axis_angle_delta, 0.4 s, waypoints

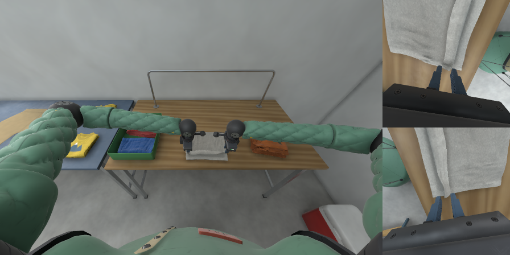R 585 -216 72, 10 0 -99, 99 1 10, 22. L 593 17 70, 10 0 -100, -100 0 -10, 22. Base. Head 0 46. Camera 143 -2 730, 69 0 -72, 0 -100 0

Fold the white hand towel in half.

right position: 3.4 0.1 0.0; rotation: -0.04 1.00 0.00 7.6
left position: 3.3 0.0 0.1; rotation: -0.04 1.00 0.00 7.5
base: 0.0 0.0 0.0
